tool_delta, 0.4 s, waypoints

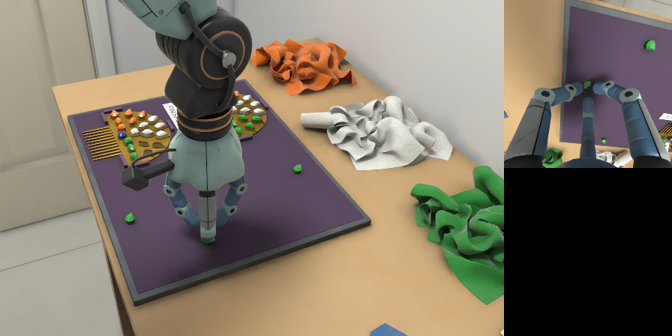R -41 482 476, -1 100 0, -10 0 99, 19, tips 0 -18 146, 15 9 146, -15 8 147. Base. Camera 1335, 2 63 77, 100 -3 0

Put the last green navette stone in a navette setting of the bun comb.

R500500523500500502495t500502499i498499499m503498499
